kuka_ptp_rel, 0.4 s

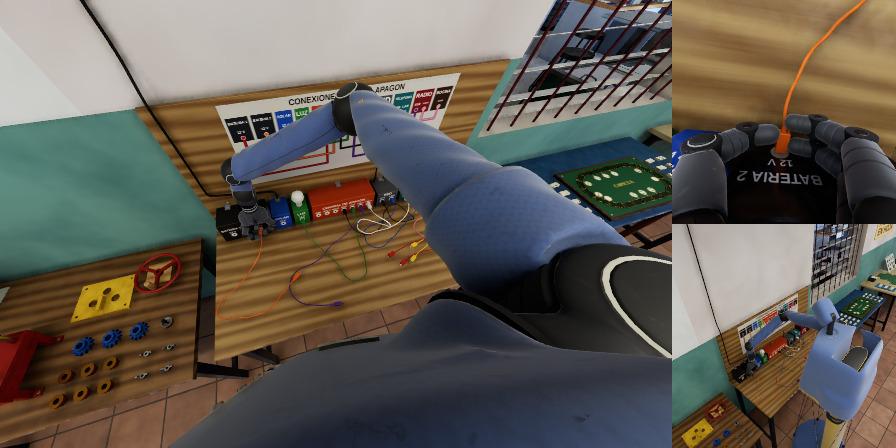R joints 83 6 -117 79 -59 -1 74, 760 102 36, -1 4 -100, 0 100 4, 6, tips 0 -17 158, 15 10 160, -15 15 160. Torso joints 878. Base. Head -20 54. Camera 125 -28 884, 55 -20 -81, -34 -94 0

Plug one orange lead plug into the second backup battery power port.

PTP_REL {A1 0.29, A2 -0.21, A3 -0.46, A4 -0.44, A5 0.34, A6 0.59, A7 -0.10}
GRIP(0.0)
